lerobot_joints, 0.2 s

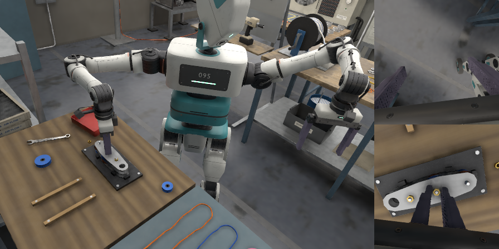R joints 75 73 -70 118 -91 97 109, 383 -338 72, 0 0 -100, -90 -43 0, 19. L joints -12 125 18 96 124 -90 16, 398 429 242, 0 0 -100, 0 -100 0, 128. Torso joints 371. Base. Camera 1155 -7 845, -79 -3 -61, -11 99 9
{"right_j1.pos": 75.0, "right_j2.pos": 73.1, "right_j3.pos": -69.9, "right_j4.pos": 118.3, "right_j5.pos": -91.0, "right_j6.pos": 97.0, "right_j7.pos": 108.7, "right_grip.pos": 15, "left_j1.pos": -11.5, "left_j2.pos": 124.6, "left_j3.pos": 18.3, "left_j4.pos": 96.3, "left_j5.pos": 124.0, "left_j6.pos": -90.1, "left_j7.pos": 15.6, "left_grip.pos": 100, "t1.pos": 370.6, "forward.pos": 0.0, "left.pos": 0.0, "turn_left.pos": 0.0}

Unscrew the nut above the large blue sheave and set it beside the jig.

{"right_j1.pos": 75.4, "right_j2.pos": 73.2, "right_j3.pos": -70.6, "right_j4.pos": 118.3, "right_j5.pos": -91.0, "right_j6.pos": 96.7, "right_j7.pos": 128.6, "right_grip.pos": 0, "left_j1.pos": -11.6, "left_j2.pos": 124.5, "left_j3.pos": 18.2, "left_j4.pos": 96.4, "left_j5.pos": 123.9, "left_j6.pos": -89.9, "left_j7.pos": 15.6, "left_grip.pos": 100, "t1.pos": 371.7, "forward.pos": 0.1, "left.pos": 0.1, "turn_left.pos": 0.0}
